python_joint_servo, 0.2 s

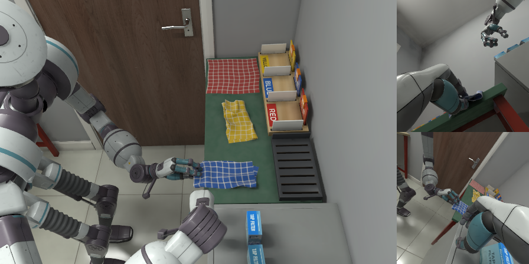R joints 78 59 -40 112 103 -83 -45, 613 -240 190, 1 0 -100, 0 100 0, 36, tips 21 30 153, 30 86 154, 6 86 155. L joints 21 28 -46 113 -112 -52 116, 570 36 5, 98 -9 -20, -20 1 -98, 0, tips 22 -45 153, 30 -65 155, 6 -65 155. Torso joints 425. Base. Camera 689 -649 1125, -8 62 -78, 100 3 -8
right.servo_j([1.362, 1.027, -0.701, 1.950, 1.793, -1.456, -0.788])
right.gripper.move(0.036)
right.move_thumb(0.021, 0.030, 0.153)
right.move_index(0.030, 0.086, 0.154)
right.move_middle(0.006, 0.086, 0.155)
left.servo_j([0.368, 0.482, -0.802, 1.969, -1.963, -0.907, 2.027])
left.gripper.move(0.000)
left.move_thumb(0.022, -0.045, 0.153)
left.move_index(0.030, -0.065, 0.155)
left.move_middle(0.006, -0.065, 0.155)
torso.move(0.425)
base.move(0.000, 0.000, 0.000)

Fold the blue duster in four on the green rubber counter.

left.move_thumb(0.022, -0.050, 0.154)
left.move_index(0.030, -0.061, 0.154)
left.move_middle(0.006, -0.060, 0.155)
